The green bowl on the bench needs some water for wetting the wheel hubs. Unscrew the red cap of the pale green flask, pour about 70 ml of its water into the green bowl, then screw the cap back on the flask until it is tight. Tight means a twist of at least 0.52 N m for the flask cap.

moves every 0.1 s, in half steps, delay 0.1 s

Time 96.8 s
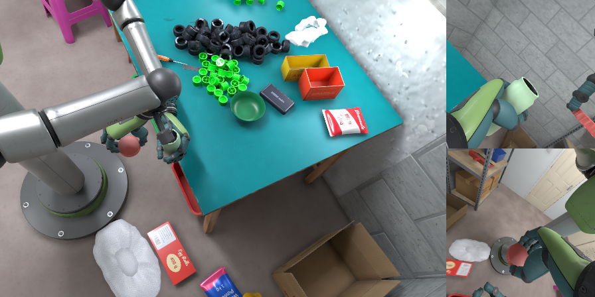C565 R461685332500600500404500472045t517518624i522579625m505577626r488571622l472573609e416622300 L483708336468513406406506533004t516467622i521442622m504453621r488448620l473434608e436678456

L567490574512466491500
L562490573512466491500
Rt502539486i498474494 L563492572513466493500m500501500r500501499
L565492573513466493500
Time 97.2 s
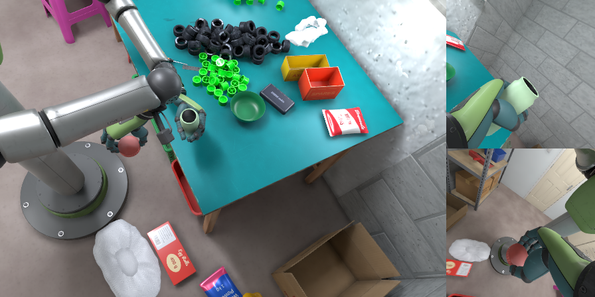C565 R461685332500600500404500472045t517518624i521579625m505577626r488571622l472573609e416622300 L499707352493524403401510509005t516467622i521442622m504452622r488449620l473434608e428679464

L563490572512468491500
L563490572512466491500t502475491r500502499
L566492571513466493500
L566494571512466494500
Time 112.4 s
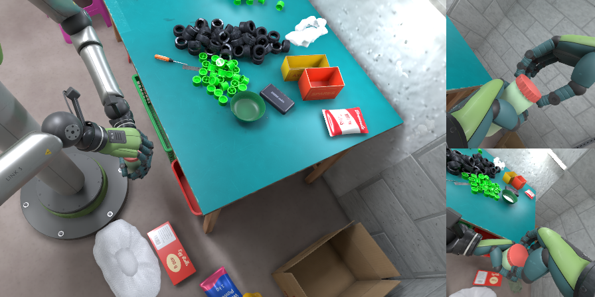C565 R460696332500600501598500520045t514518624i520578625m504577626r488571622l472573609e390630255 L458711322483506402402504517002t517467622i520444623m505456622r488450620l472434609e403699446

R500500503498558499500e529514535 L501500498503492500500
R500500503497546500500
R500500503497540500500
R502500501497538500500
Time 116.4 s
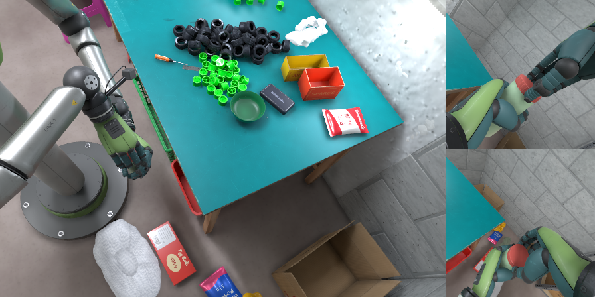C565 R461696332500600500565500424045t512518624i521578625m505578626r488571622l472573609e404642276 L459711322484507402401503516002t517467621i520444623m505457622r488450620l472436609e401700445

Rt507513498i499492499m500495499
Rt500499500i500501500m500501500
Rt501499500r500502500l500502500
Rt502499500i500502500m500502500r500503500l500503500 L500500500
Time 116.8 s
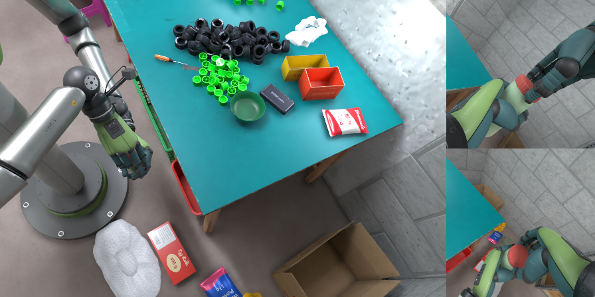C565 R461696332500600500565500424049t509516624i522579625m505580626r488571622l472573609e404642276 L459711321485507401401503516002t517467621i520444623m505457622r488450620l472436609e400700445

Rt502498500i500502500m500502500r500504500l500504500
Rt502495500i500505500m500504500r500506500l500506500
Rt503490500i499509500m500508499r500513500l501510500
Rt503493500i499506500m499505499
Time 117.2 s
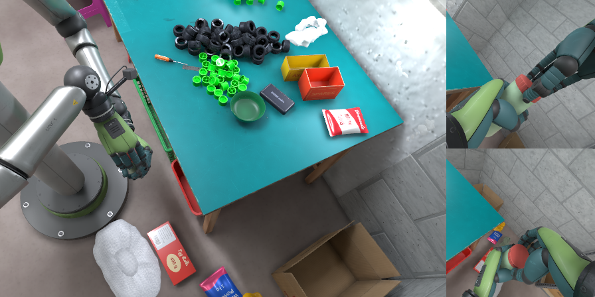C565 R461696332500600500564500423056t512512624i522583625m505583626r487577622l472579609e404642277 L459711321486507401401503514002t517467621i520444623m505457622r488450620l472436609e399700444

Rt502497501i499502500m499501500 L500500500500500500500
R500498500t501498501i500501500m499500500r500504499l500506499
R500484500i500501500m500501500r500503500l500503500
R498466499t501498500m500502500r500503500l500502500
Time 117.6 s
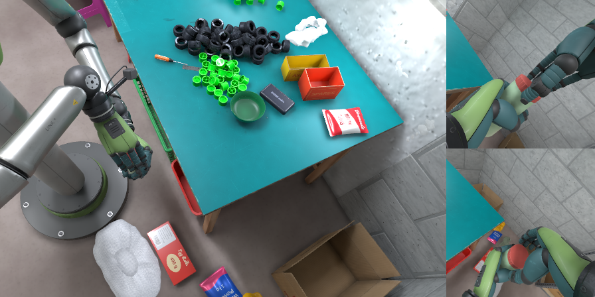C565 R461695332500600500564500423067t514506625i521588626m504587626r487587622l473588609e404642277 L459711321486507401401503514002t517467621i520444623m505457622r488450620l472436609e398700444

R493446490t501497500i500503500m500504500r500504500l500502499e502464484
R481434478t501497500l500505499e498434470 L503498500
R461448455t500495500i500505500m500505500r500505500l500506498e483418447 L519500505500496500500
R443468430l500505498e459434425 L541500509500490500500
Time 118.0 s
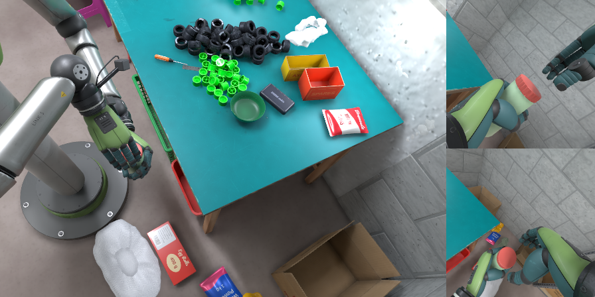C565 R458683329501600500564500423073t515503625i521591626m504591626r487591622l473592608e404634273 L459711322487507401401503514002t517467621i520444623m505457622r488450620l472436609e399700444

R432476417l500502499e444440419 L563500510501482498500
R433480420e436452423 L577502514501476498500
R438482427l500499500e433470430 L588504517500474500500
R444486432l500499501e431484439 L593502516500472500500
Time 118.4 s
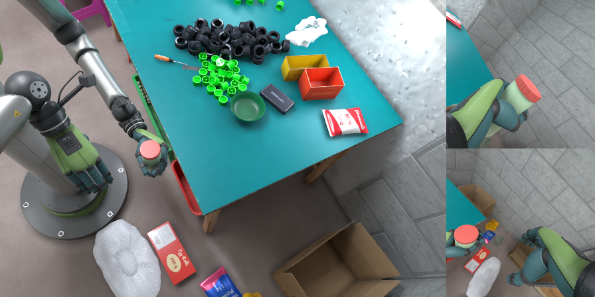C565 R443678312501600501564500423079t515500625i521594626m504594626r487594622l473595607e393620257 L474712324501507400400504500002t517467621i520444623m505457622r488450620l472436609e398702438

R456488446l500499501 L595502518503472500500r500502499l500501500
R467492462 L597502519503472500500
R485496481l500501500 L595502518500470500500
L593502516500470500500
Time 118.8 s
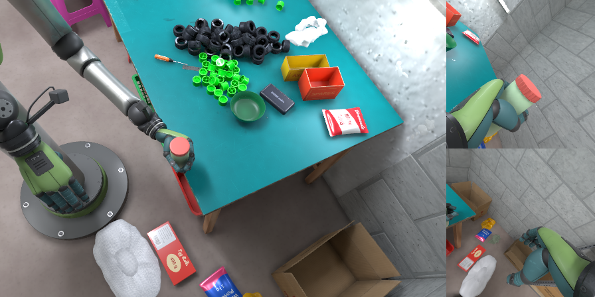C565 R435676302501600501564500423080t515500625i521594626m504594626r487594622l473594607e380618246 L496712328521507403402504479002t517467621i520444623m505457622r488451619l472436609e398705426

L595502518500470500500
R500500500 L598502517501470498500
L595502515503472500500
L595502515502472501500
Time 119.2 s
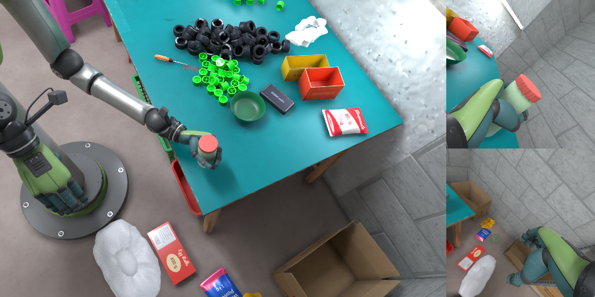C565 R434676301500600500564500423080t515500625i521594626m504594626r487594622l473594607e379618245 L518713332542507409409505459002t517467621i520444623m505457622r488451619l472436609e402704407

L595502515500470500500e549468414
L595504515500472500500
L586516513502476501500
L575530510502482501500e580456471
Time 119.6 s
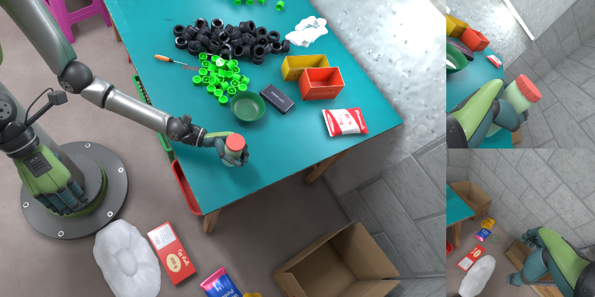C565 R434676301500600500564500423080t515500625i521594626m504594626r487594622l473594607e379618245 L539714336558506419419505442002t517467621i520444623m505457622r488451619l472436609e413698390

L556540506502488501500e582460498
L537544508e571462509
L519538505e552468505
L508526503
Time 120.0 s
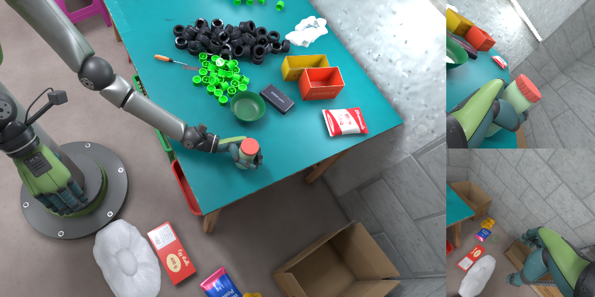C565 R434676301500600500564500423080t515500625i521594626m504594626r487594622l473594607e379618245 L550724337564507423423505436002t517467621i520444623m505457622r488451619l472436609e430689388

L502514501
hold
hold
L499506502
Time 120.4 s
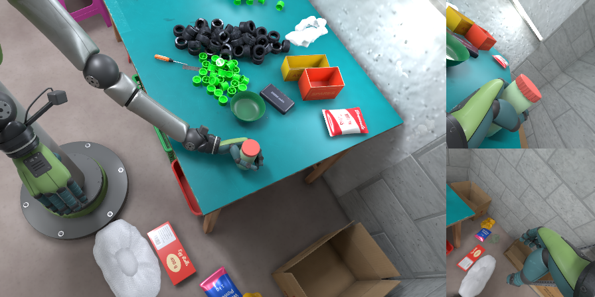C565 R434676301500600500564500423080t515500625i521594626m504594626r487594622l473594607e379618245 L551725338564507424423506436002t517467621i520444623m505457622r488451619l472436609e435686388

Lt502467486
hold
hold
hold
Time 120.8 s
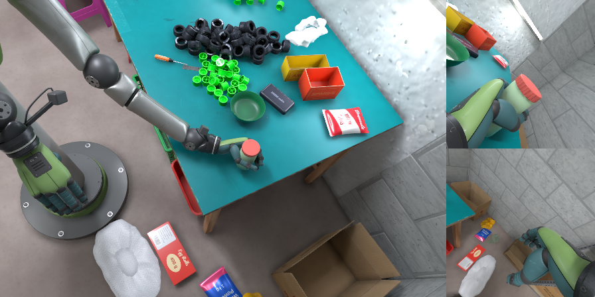C565 R434676301500600500564500423080t515500625i521594626m504594626r487594622l473594607e379618245 L551725338564507424423506436002t517467621i520444623m505457622r488451619l472436609e435686388

hold
hold
hold
hold
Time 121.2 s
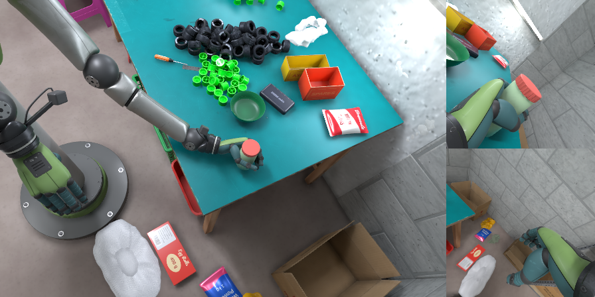C565 R434676301500600500564500423080t515500625i521594626m504594626r487594622l473594607e379618245 L551725338564507424423506436002t517467621i520444623m505457622r488451619l472436609e435686388

hold
hold
hold
hold
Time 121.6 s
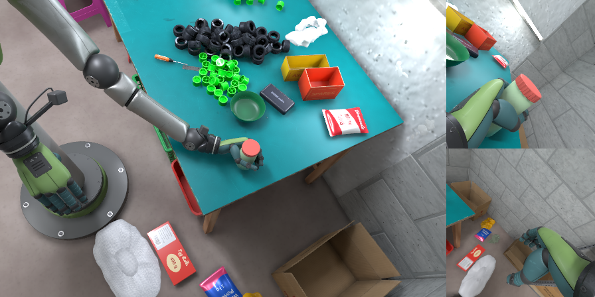C565 R434676301500600500564500423080t515500625i521594626m504594626r487594622l473594607e379618245 L551725338564507424423506436002t517467621i520444623m505457622r488451619l472436609e435686388

hold
hold
L500500500500500500500
hold
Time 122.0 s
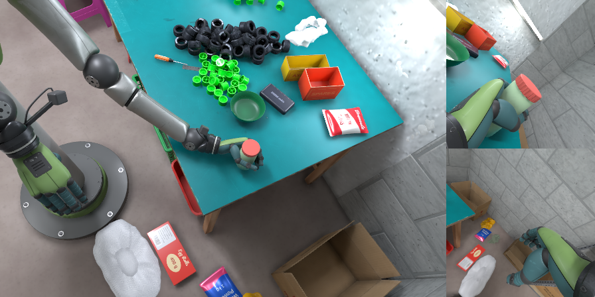C565 R434676301500600500564500423080t515500625i521594626m504594626r487594622l473594607e379618245 L551725338564508424423506436002t517467621i520444623m505457622r488451619l472436609e435686388

hold
Lt501466485r501501500
Lt501468487
Lt500484495i500506498m500501499r500501500l500501500
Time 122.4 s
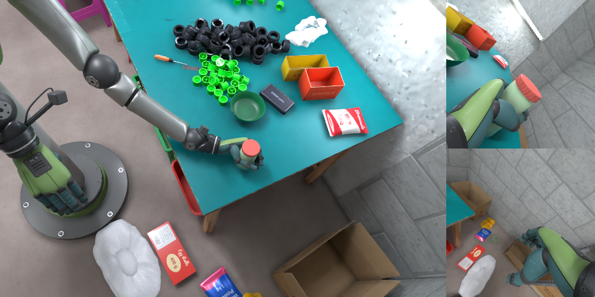C565 R434676301500600500564500423080t515500625i521594626m504594626r487594622l473594607e379618245 L551725338564507424423506436002t517467621i520444623m505457622r488451620l472436609e435686388

Lt501500500i500499500m500499500r499500500l500499500
Lt501500500r499499500
Lt500500499i500499500m500498500r500498500l500498500
Lt500499499i500499500m500498500r500497500l500497500
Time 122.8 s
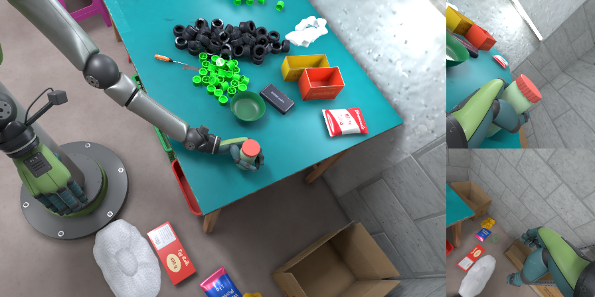C565 R434676301500600500564500423080t515500625i521594626m504594626r487594622l473594607e379618245 L551725338564507424423506436008t517472622i520441623m505455622r487450620l472435609e435686388

Lt500500499i500498500m500496500r500496500l500496500
Lt499508501i500488501m500484502r500485501l500492500
Lt498517503i500478502m500472503r500480501l500487500
Lt498524502i501470501m500470503r500478502l501485500
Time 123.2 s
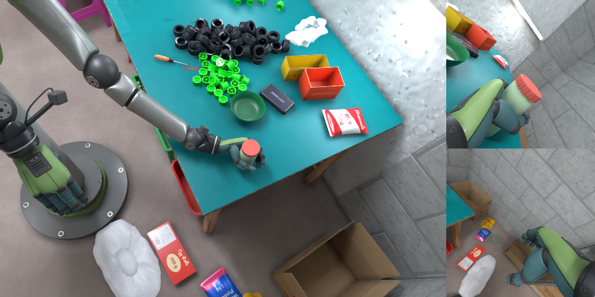C565 R434676301500600500564500423080t515500625i521594626m504594626r487594622l473594607e379618245 L551725338564508424423506436022t517476622i520434624m505445623r487440620l472428609e435686388

Lt499514502i501483501r500485501l501491500
Lt499504500i500497500m499488500r500487500l501496500
Lt500497500m499494500l500497500
Lt500503500i500498500m500491500r500489500l500495500
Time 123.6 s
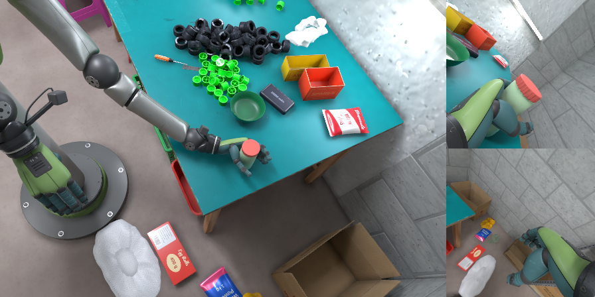C565 R434676301500600500564500423080t515500625i521594626m504594626r487594622l473594607e379618245 L551725338564508424423506436062t515493624i521414625m504418625r487419622l473416609e435686388

Li500495500m500492500r500492500l500495500
Lr500494500
Ll500497499
hold
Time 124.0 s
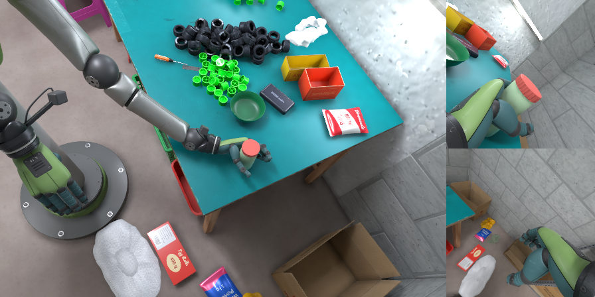C565 R434676301500600500564500423080t515500625i521594626m504594626r487594622l473594607e379618245 L551725338564507424423506436071t515496624i521410625m504410625r487410621l472410609e435686388

hold
L495500506t500504500i500496500m500496500r500496500l500494498
L489500514t500502500i500499500m500500501r500500501l500497499
L480498525t500505500i500495500m500495500r500495500l499493497
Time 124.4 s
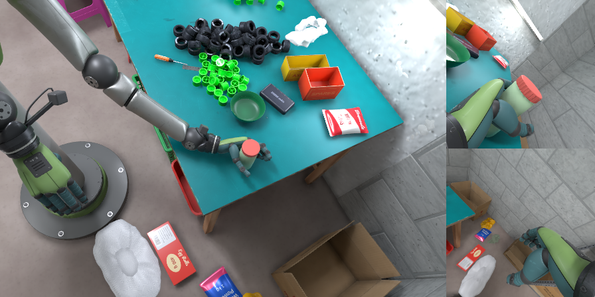C565 R434676301500600500564500423080t515500625i521594626m504594626r487594622l473594607e379618245 L550725339564508424423506436075t515498624i521408625m504408625r487407622l473408608e434686389

L474490533t500503500i500498500m500500501r500499500l499497499
L467482543t500505500i500495500m500494500r500494500l499494498
L461476548t500505500i500495500m500495500r500495500l500494497
L456468554i500496500e429540543
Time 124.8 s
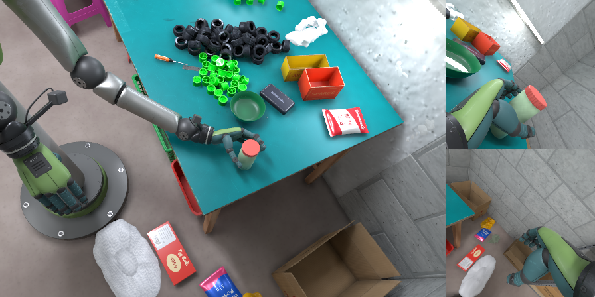C565 R434676301500600501564500423080t515500625i521594626m504594626r487594622l473594607e379618245 L544723347564508424423505436084t515503624i521404625m504404626r487403622l472404607e422695393

L456458554e431532540
L456450554e432526529
L459448549e440518519
L466454544
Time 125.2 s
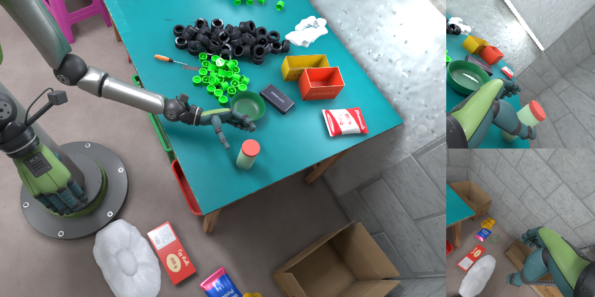C565 R434676301500600501564500423080t515500625i521594626m504594626r487594622l473594607e379618245 L534713358564508424423505436090t515506624i521401625m504401625r487401622l473403606e406702400

L470460535498502499500
L476466527e474506518
L482474524e481506518
L491484515e487504513
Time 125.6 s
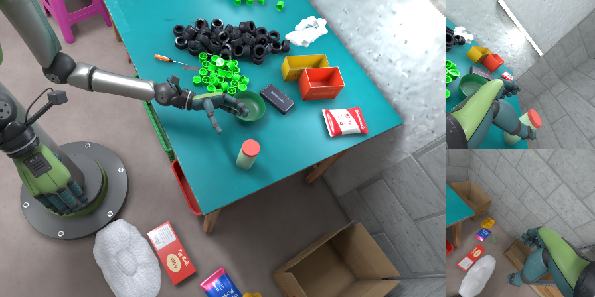C565 R434676301500600501564500423080t515500625i521594626m504594626r487594622l473594607e379618245 L528705366564507423423505436090t515506624i521401625m504401625r487401622l473403606e397704403

Le497502508
L500498500
hold
hold
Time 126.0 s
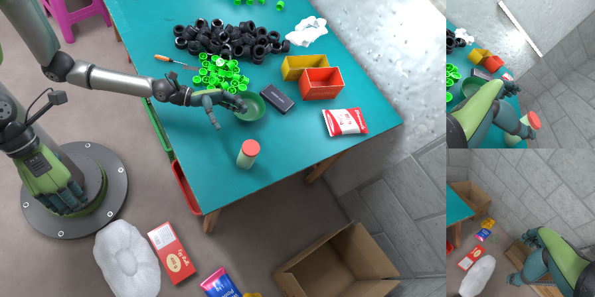C565 R434676301500600500564500423080t515500625i521594626m504594626r487594622l473594607e379618245 L527704367564507423423505437090t515506624i521401625m504401625r487401622l473403606e396705405

hold
hold
hold
hold
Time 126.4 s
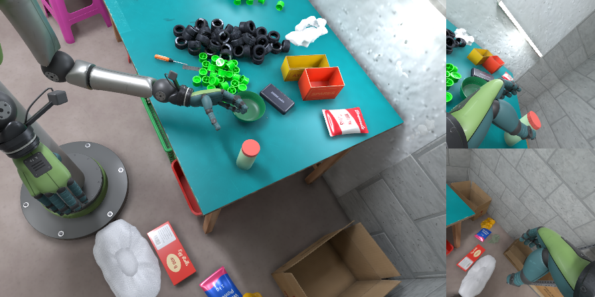C565 R434676301500600500564500423080t515500625i521594626m504594626r487594622l473594607e379618245 L527704367564507423423505437090t515506624i521401625m504401625r487401622l473403606e396705405

hold
hold
hold
hold
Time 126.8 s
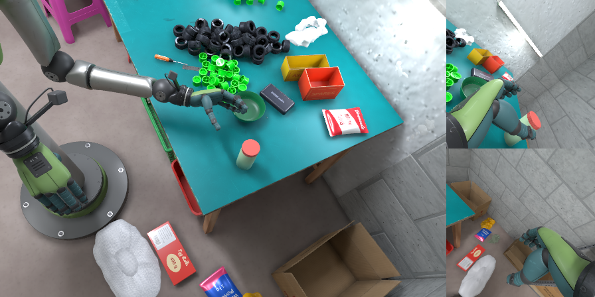C565 R434676301500600500564500423080t515500625i521594626m504594626r487594622l473594607e379618245 L527704367564507423423505437090t515506624i521401625m504401625r487401622l473403606e396705405

hold
hold
hold
hold
